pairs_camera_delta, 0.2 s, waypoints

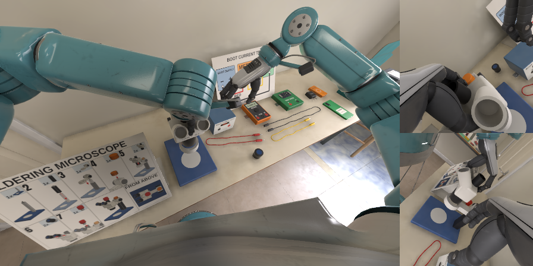R 130 -104 458, 0 57 82, -98 17 -12, 61, tips 15 9 124, 21 85 125, 4 85 125. L -41 -29 412, 1 57 82, 41 75 -53, 52, tips 15 -13 125, 21 -80 126, 4 -80 125. Base. Camera 606, 0 -57 -82

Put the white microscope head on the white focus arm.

R: position x=+0 y=+0 z=+0 grip=+1 thumb thumb_x=+0 thumb_y=-1 thumb_z=+0 index index_x=+0 index_y=+0 index_z=+0 middle middle_x=+0 middle_y=+0 middle_z=+0 | L: position x=-1 y=+1 z=+3 rotation rx=+0.4 ry=+0.1 rz=-0.6 grip=-15 thumb thumb_x=+1 thumb_y=-29 thumb_z=-6 index index_x=-1 index_y=+17 index_z=-3 middle middle_x=+0 middle_y=+11 middle_z=-3 | base forward=+0 left=+0 turn_left=+0.0
